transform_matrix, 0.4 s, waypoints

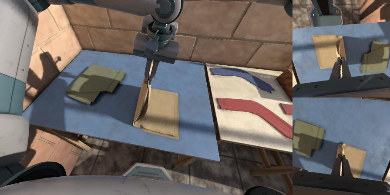R 607 26 232, -2 15 -99, -5 -99 -15, 6. L 467 32 233, 4 15 -99, 5 99 15, 6. Base. Head 6 53. Camera 130 7 563, 60 6 -80, 10 -100 0
right matrix: 0.998 -0.050 -0.024 0.607 -0.046 -0.987 0.154 0.026 -0.032 -0.152 -0.988 0.232; gripper: 0.006
left matrix: -0.998 0.052 0.044 0.467 0.058 0.987 0.150 0.032 -0.036 0.152 -0.988 0.233; gripper: 0.006
base: 0.000 0.000 0.000
head: 0.099 0.918

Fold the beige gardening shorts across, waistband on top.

right matrix: 0.999 -0.049 -0.018 0.605 -0.044 -0.973 0.226 -0.015 -0.028 -0.225 -0.974 0.198; gripper: 0.004
left matrix: -0.997 0.051 0.049 0.465 0.061 0.974 0.217 -0.008 -0.036 0.219 -0.975 0.199
